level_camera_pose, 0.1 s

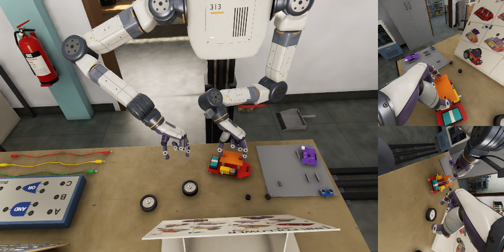R -87 664 533, 3 88 -48, 99 5 15, 39, tips 15 10 124, 15 84 126, 6 44 74, -10 40 66, -21 39 59. L 116 689 540, -13 89 -45, -96 1 28, 45, tips 15 -6 124, 15 -89 125, 6 -44 66, -10 -42 59, -22 -40 53. Base. Camera 771, -5 70 72, 100 7 0
R478666383503588452599505515039t500500500i500500500m500500500r500500500l500500500 L529672385487589455404501528045t500500500i500500500m500500500r500500500l500500500 B500500500

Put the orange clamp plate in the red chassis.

Ri500501500r500500499l499500499 L529673385488590457404500528030t500497500i500505500m500500502r500500502l501501502
